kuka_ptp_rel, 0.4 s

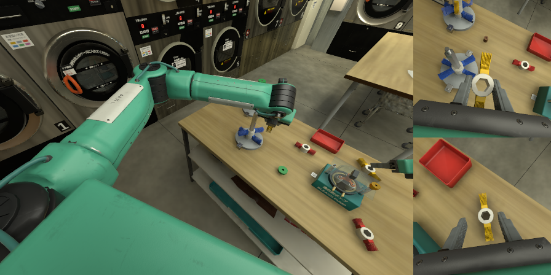R joints 41 52 -31 71 -109 65 -24, 728 -510 83, 49 23 -84, 42 -91 -1, 57. L joints 88 17 -92 97 -126 78 78, 663 -35 220, 57 -8 -82, -12 -99 2, 37. Torso joints 660. Base. Camera 128 28 649, 61 26 -75, 39 -92 0

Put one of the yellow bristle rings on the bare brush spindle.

R: PTP_REL {A1 0.15, A2 0.16, A3 0.04, A4 0.27, A5 0.03, A6 0.27, A7 0.21}
L: PTP_REL {A1 1.75, A2 0.45, A3 0.32, A4 -3.24, A5 1.20, A6 4.30, A7 4.96}
L: GRIP(27.2)
SET_torso({t1 -3.1})
